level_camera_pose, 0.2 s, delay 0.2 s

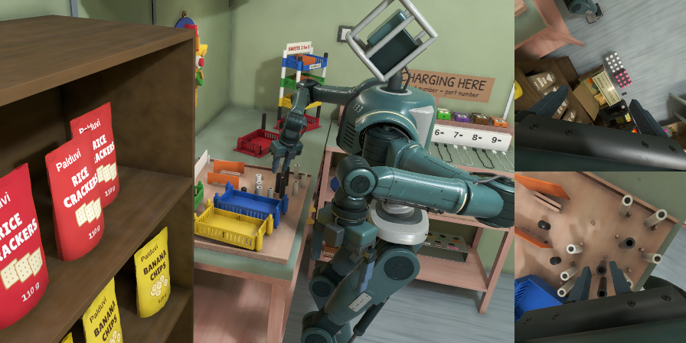R 125 657 1445, -14 96 25, 88 1 48, 34. L 198 536 710, -1 100 1, 64 1 -77, 110. Base. Camera 1580, 3 42 91, 100 -7 0
R531664611486596525588501548034 L550634428499600501564501423110 B500500500

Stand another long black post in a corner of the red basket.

R531673611485596525588501548034
